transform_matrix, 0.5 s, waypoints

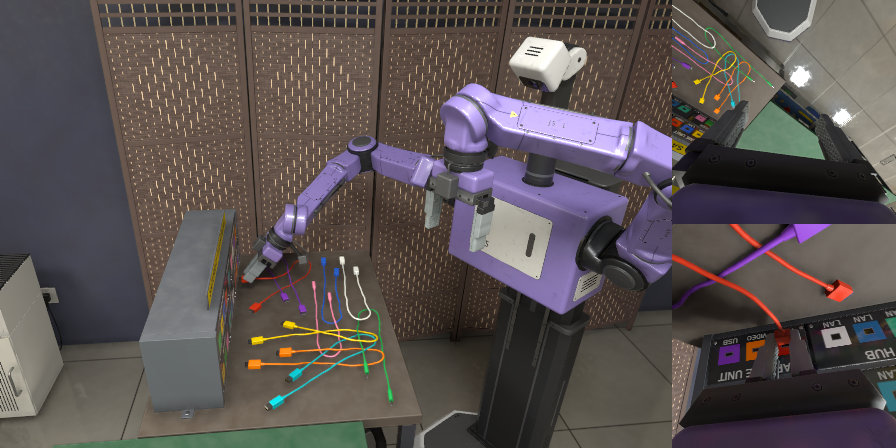R 542 -501 60, 54 -31 -79, 50 86 1, 20. L 417 75 409, 0 0 -100, 0 100 0, 94. Camera 1051 575 821, -53 -71 -46, -81 59 1
right matrix: -0.678 0.502 0.537 0.542 0.399 0.865 -0.305 -0.501 -0.617 0.007 -0.787 0.060; gripper: 0.020
left matrix: -1.000 0.000 0.000 0.417 0.000 1.000 -0.001 0.075 0.000 -0.001 -1.000 0.409; gripper: 0.094

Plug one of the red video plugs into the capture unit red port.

right matrix: -0.676 0.502 0.540 0.557 0.394 0.865 -0.310 -0.510 -0.623 0.003 -0.782 0.059; gripper: 0.000
left matrix: -1.000 -0.001 0.000 0.417 -0.001 1.000 -0.001 0.075 0.000 -0.001 -1.000 0.409
